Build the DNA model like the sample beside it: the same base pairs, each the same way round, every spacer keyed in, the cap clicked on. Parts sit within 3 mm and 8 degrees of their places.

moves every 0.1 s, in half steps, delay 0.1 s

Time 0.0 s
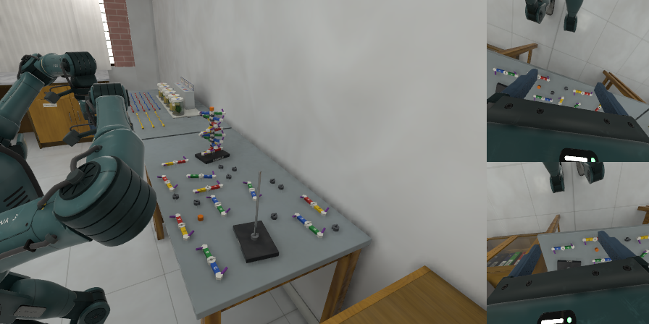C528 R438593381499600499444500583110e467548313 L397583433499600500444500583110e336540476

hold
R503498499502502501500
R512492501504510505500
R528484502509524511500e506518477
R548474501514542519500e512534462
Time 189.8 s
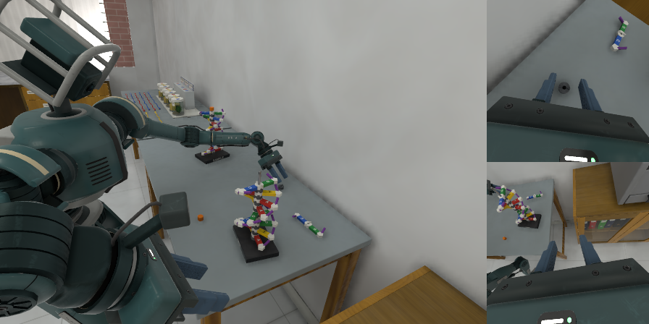C528 R497579307557571542559500419044e402579281 L554654499555571455437500422044e448613521

L500500500500500500500
hold
hold
L499518497
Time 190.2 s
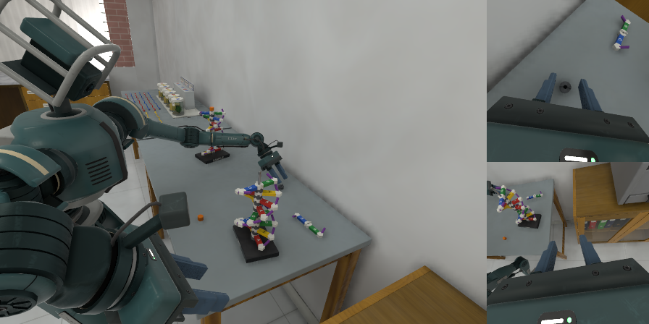C528 R497579307557571542559500419044e402579281 L554655499555571456438500422044e448614521

L499534497
L500540500
L500530500500502500471
L500516500
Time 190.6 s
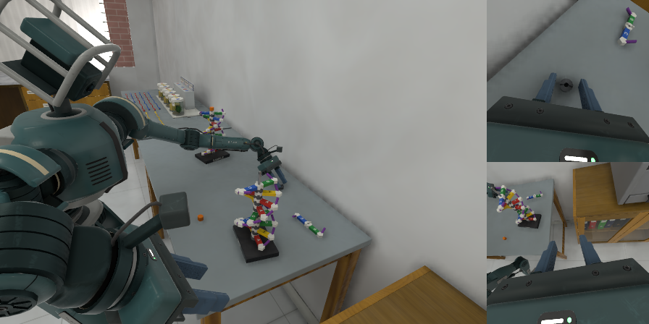C528 R497579307557571542559500419044e402579281 L553662499555571455437500422042e449616519

hold
hold
hold
hold
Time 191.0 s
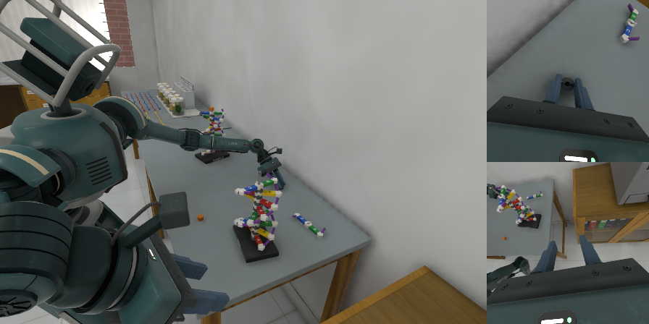C528 R497579307557571542559500419044e402579281 L553662499555571455437500423025e449616518

L500496500
L498478496
L495456489
L487432467500508500500
L475414441500518500500
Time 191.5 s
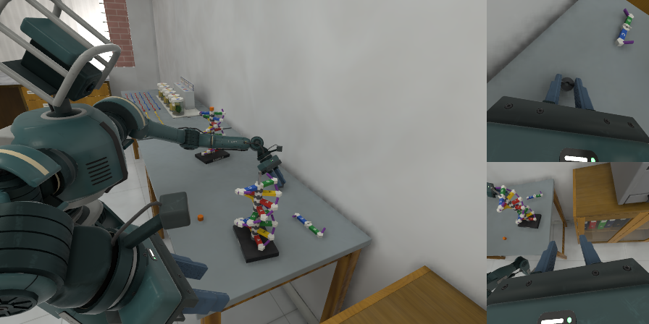C528 R497579307557571542559500419044e402579281 L553656497555571455437500423024e448614521

L467408421500526500500
L463408409500534500500
L461412408499544502500
L461418408499550502500
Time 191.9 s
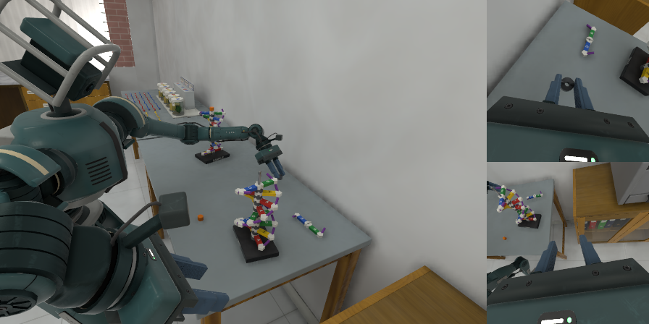C528 R497579307557571542559500419044e402579281 L546636480544571445421500438024e450609522

L462426411499552502500
L465432417500554500500
L466432423498554499500
L464432422498554499500
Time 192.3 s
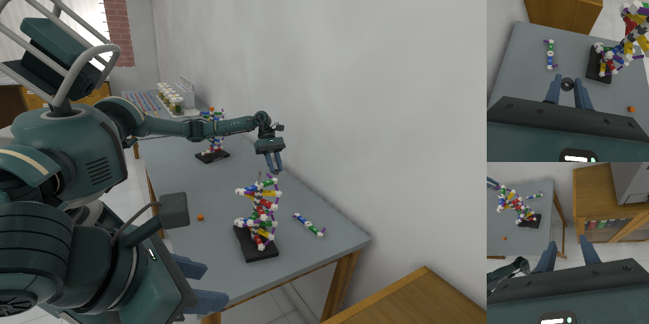C528 R497579307557571542559500419044e402579281 L539622463522571433405499468024e457604516

L463430416500552500500
L462424411500550500500
L461420408500546500500
L460420410500540500500
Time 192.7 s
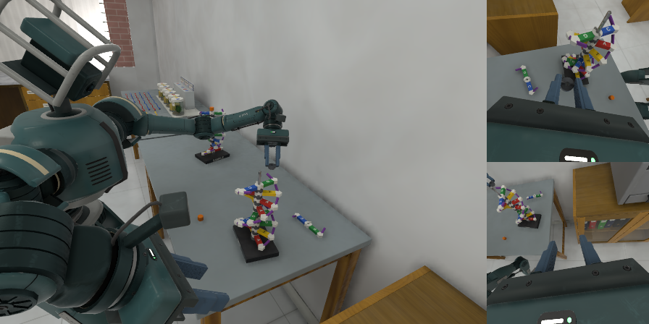C528 R497579307557571542559500419044e402579281 L532606445495570429400500507024e467595503

L463430419499530502500
L470442434500520500500
L480458452500512500500
L487474469500506500500
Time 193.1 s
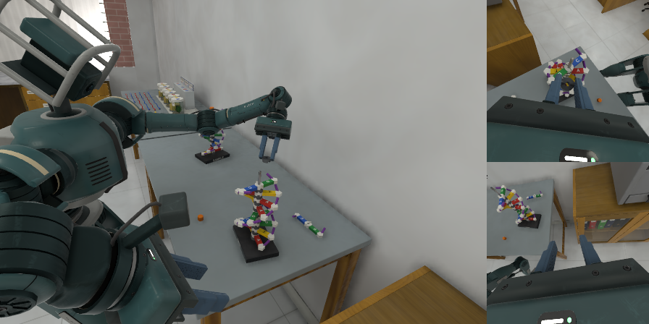C528 R497579307557571542559500419044e402579281 L524589426477570432405499532024e474583488

L496488485
hold
hold
hold
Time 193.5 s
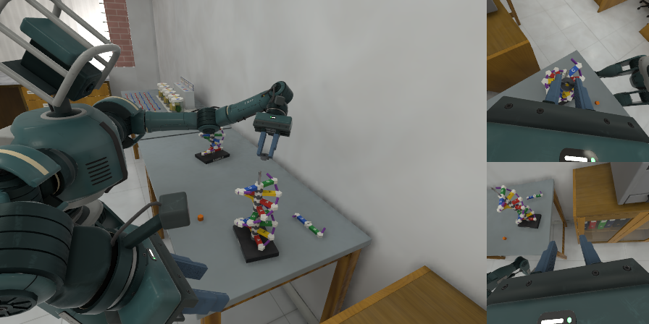C528 R497579307557571542559500419044e402579281 L523587423476570433406499533024e474582486

L492500480500502500500
L484502460500504500500
L483512454500504500500
L486522464500504500500e501524481
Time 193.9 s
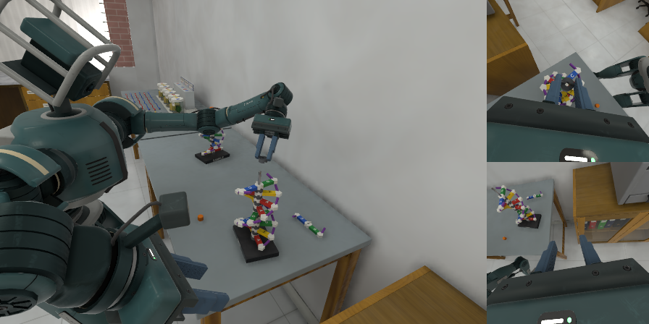C528 R497579307557571542559500419044e402579281 L520588417474570433406499535024e474583483

L491524477
L497524491
L500526500
L501534503
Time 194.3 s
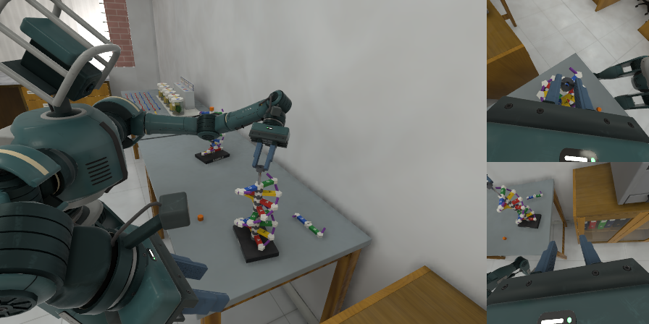C528 R497579307557571542559500419044e402579281 L519593414474570433407499536025e474587482

L500546500
L500548500
L500538500
L500524500
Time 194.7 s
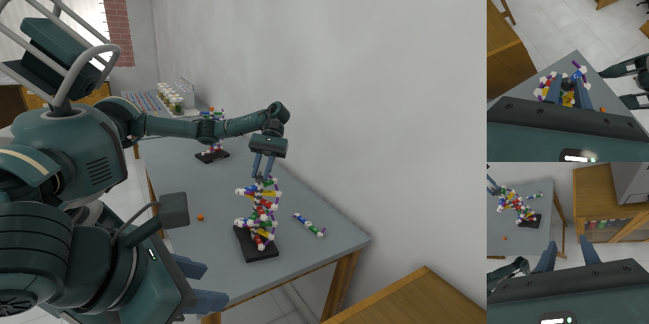C528 R497579307557571542559500419044e402579281 L519602414473570433407499536024e473592484

L500510500
hold
hold
L500500500500500500520
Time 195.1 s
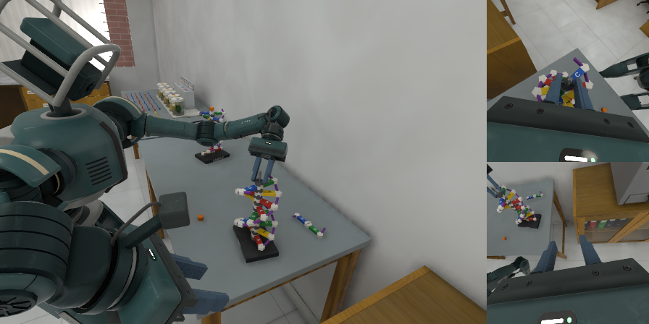C528 R497579307557571542559500419044e402579281 L519604414473570433407499536024e473594484

hold
hold
hold
hold
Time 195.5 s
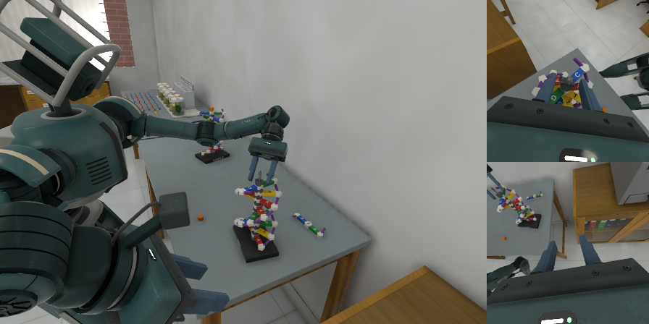C528 R497579307557571542559500419044e402579281 L519604414473570433407499536044e473594484

hold
L504492508
L512478521
L533472537500494500500
L559472548500484500500
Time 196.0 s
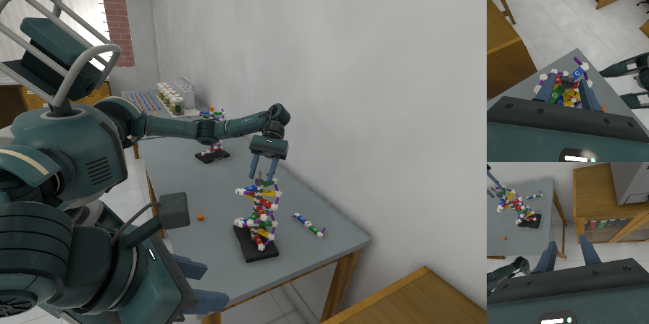C528 R497579307557571542559500419044e402579281 L521601417474570433407499536044e474590485

L582486547500470500500
L596510537500458500500
L590532528500452500500
L576544521500448500500
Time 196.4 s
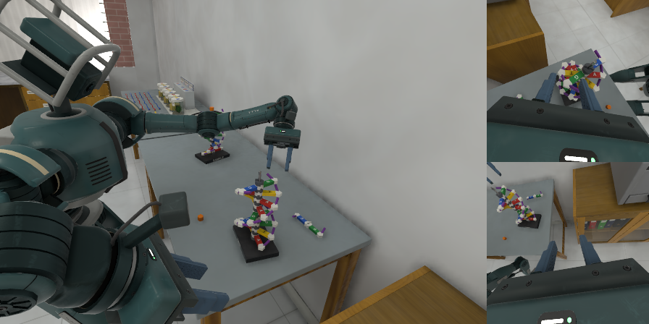C528 R497579307557571542559500419044e402579281 L536599426487570429401499517044e474584483

L561550518502446501500
L549550514501448498500
L541552511501448498500
L536552511500448500500
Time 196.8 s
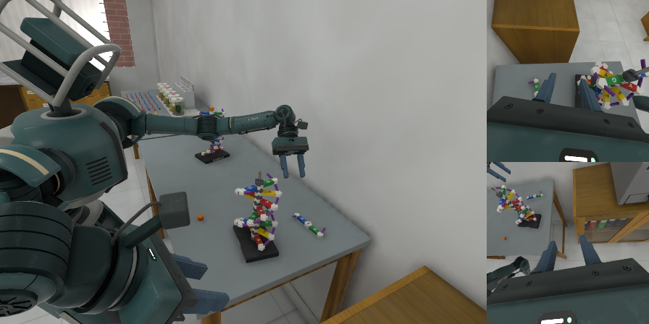C528 R497579307557571542559500419044e402579281 L550609430515570431402499478044e473591489

L536554511500448500500
L534556511500448500500
L532560510500448500500
L534562511498448499500
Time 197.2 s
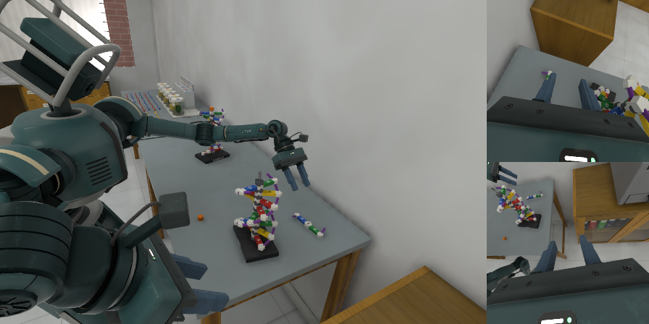C528 R497579307557571542559500419044e402579281 L558621432540571442418500442044e469600495

L538574512500448500500
L543588515500450500500e496536471
L541594514500454500500
L535590512500464500500
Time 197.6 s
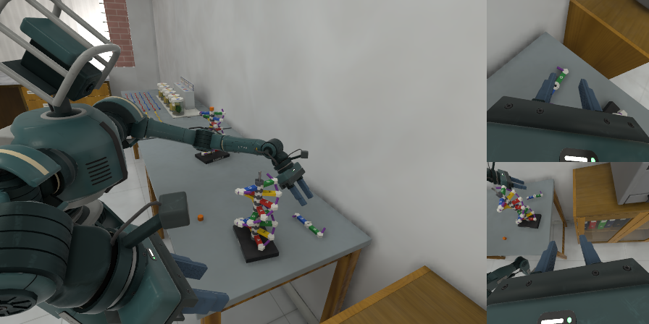C528 R497579307557571542559500419044e402579281 L567640436561571464449500414044e468608490

L525572510500478500500
L513552506
L505530503
L502512501
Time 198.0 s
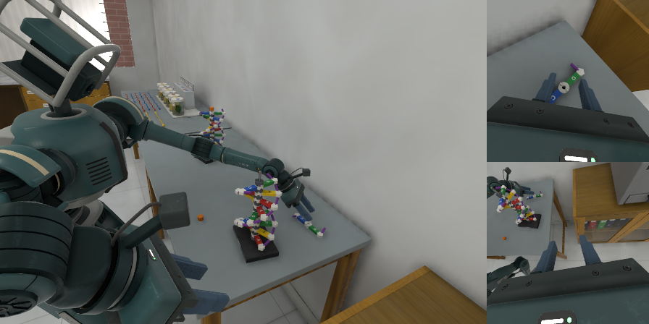C528 R497579307557571542559500419044e402579281 L571654437565571473461500408044e468611485

L500502500
hold
hold
L500514500
L500530500500498500500
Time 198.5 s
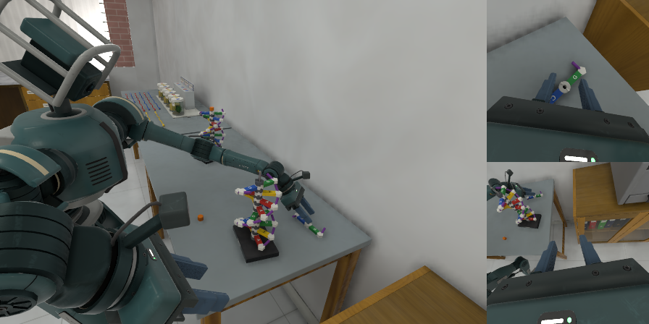C528 R497579307557571542559500419044e402579281 L571655437565571473461501408044e468611485

L500536500
L500528500500500500471
L500516500
hold
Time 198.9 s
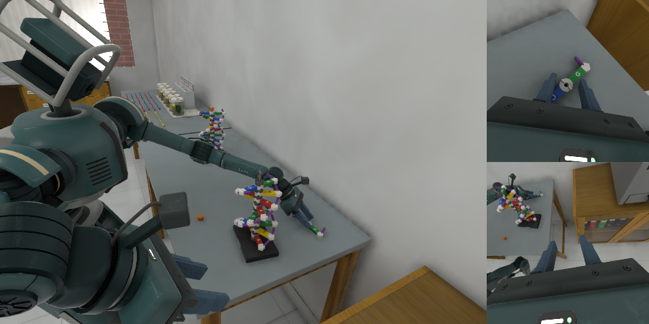C528 R497579307557571542559500419044e402579281 L571661437566571473462500408038e467613482

hold
hold
hold
L499496502
L497480501
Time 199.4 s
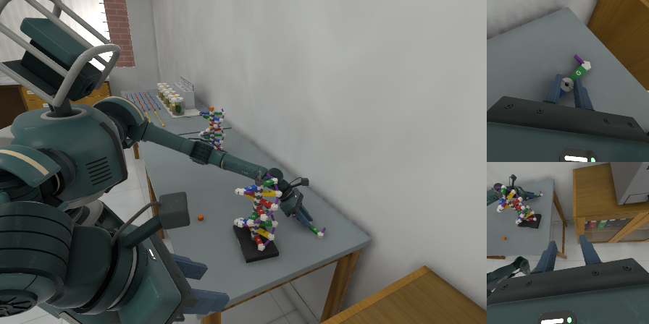C528 R497579307557571542559500419044e402579281 L571662437566571473462501408024e467613482

L498458499
L495428494500510500500
L488406489500520500500
L480396486500532500500
